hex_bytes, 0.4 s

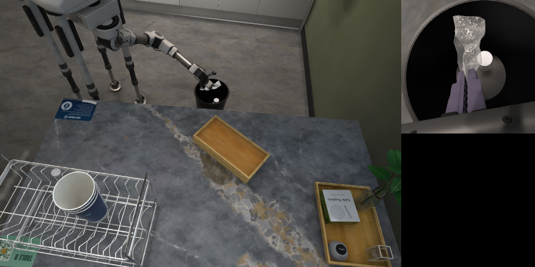R 119 1402 1307, 37 87 33, 65 1 -76, 2. Base. Camera 1704, 3 84 54, 100 -4 0

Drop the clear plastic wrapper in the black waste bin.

67B7FDAAF800800800F3A800800800
